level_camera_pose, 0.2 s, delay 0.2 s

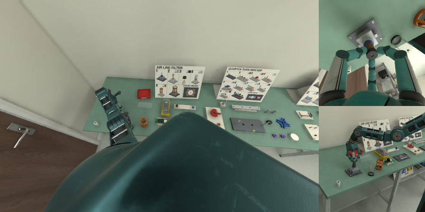R -344 755 393, 10 97 -22, 41 -24 -88, 29, tips 0 -23 153, 20 11 152, -20 11 153. Base. Camera 1718, 0 87 50, 100 0 0
R414689348510597478541476412029t500500500i500500500m500500500 B500500500

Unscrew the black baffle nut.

R414689348493597477471476407038t500495499i503502500m496502499
